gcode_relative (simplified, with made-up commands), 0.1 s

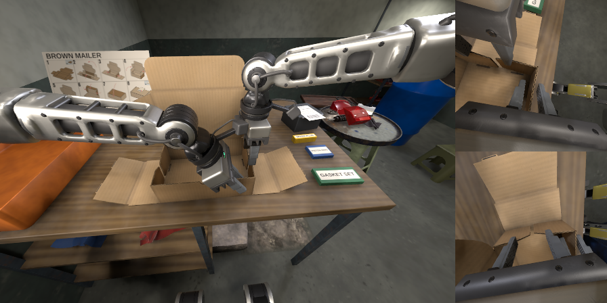R 435 -97 85, 1 0 -100, -100 -1 -1, 57. L 352 -58 59, 1 -54 -84, -100 -1 0, 25. Base. Head -5 42. Camera 123 -7 375, 74 -7 -67, -9 -100 0

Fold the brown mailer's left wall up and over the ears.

T1 G91 G1 X0.0 Y0.0 Z0.0 A0.0 B0.0 C0.0 S58.2
T2 G91 G1 X0.0 Y7.0 Z15.5
